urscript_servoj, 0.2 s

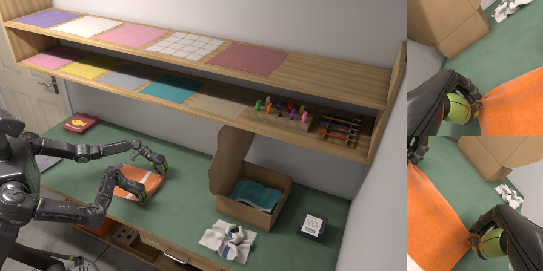R joints 65 10 -86 84 19 -93 96, 559 -23 44, 15 -8 -99, 91 -38 17, 1, tips 16 43 122, 21 59 126, 4 58 125, -12 52 122, -27 53 109. L joints 53 8 -18 45 47 -54 -37, 706 137 46, 16 -13 -98, -80 56 -21, 3, tips 17 -42 122, 21 -60 125, 4 -59 125, -13 -54 122, -28 -56 109. Torso joints 440. Base. Camera 430 -1365 1384, 27 77 -58, 94 -34 0
servoj([1.1300, 0.1798, -1.4994, 1.4697, 0.3316, -1.6291, 1.6805]) # right
rq_move(254) # right
set_thumb([0.016, 0.043, 0.122]) # right
set_index([0.021, 0.059, 0.126]) # right
set_middle([0.004, 0.058, 0.125]) # right
set_ring([-0.012, 0.052, 0.122]) # right
set_little([-0.027, 0.053, 0.109]) # right
servoj([0.9277, 0.1461, -0.3065, 0.7863, 0.8176, -0.9412, -0.6413]) # left
rq_move(248) # left
set_thumb([0.017, -0.042, 0.122]) # left
set_index([0.021, -0.060, 0.125]) # left
set_middle([0.004, -0.059, 0.125]) # left
set_ring([-0.013, -0.054, 0.122]) # left
set_little([-0.028, -0.056, 0.109]) # left
set_torso([0.440])
set_base([0.000, 0.000, 0.0000])

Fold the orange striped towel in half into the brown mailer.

servoj([1.1104, 0.1848, -1.5052, 1.4352, 0.3110, -1.5911, 1.6848]) # right
rq_move(255) # right
set_thumb([0.017, 0.056, 0.117]) # right
set_index([0.020, 0.046, 0.121]) # right
set_middle([0.004, 0.053, 0.123]) # right
servoj([0.9563, 0.1128, -0.3047, 0.6771, 0.8316, -0.8783, -0.6971]) # left
rq_move(255) # left
set_thumb([0.017, -0.054, 0.117]) # left
set_index([0.021, -0.049, 0.121]) # left
set_middle([0.004, -0.054, 0.123]) # left
set_base([0.000, 0.000, -0.0003])
